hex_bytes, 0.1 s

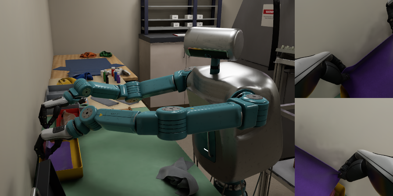R -429 482 1126, -29 91 -30, -89 -37 -25, 0, tips 14 39 125, 21 48 125, 4 49 127. L -361 500 910, -40 91 7, 89 37 25, 0, tips 16 -41 124, 21 -55 125, 4 -52 124. Base. Camera 589, 0 31 95, 100 0 0

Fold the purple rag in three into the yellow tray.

7F97DC828800800800FF98008008008008008008008008007FA826828800800800FF4800800800800800800800800800800800800
